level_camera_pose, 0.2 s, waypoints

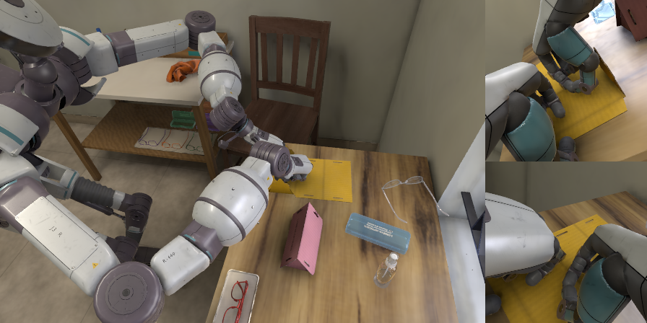R 77 800 678, -17 96 21, 93 9 35, 0, tips 24 48 132, 28 63 133, 9 56 80. L 25 796 732, 9 100 -2, -98 10 19, 19, tips 23 -29 134, 25 -83 135, 9 -54 93. Base. Camera 1548, -7 71 70, 100 10 0
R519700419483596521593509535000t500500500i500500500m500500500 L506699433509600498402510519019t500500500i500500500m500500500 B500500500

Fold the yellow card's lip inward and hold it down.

R519704419482596521593510535000t501505499i501496499 L508698433510600498402510519004t502491497
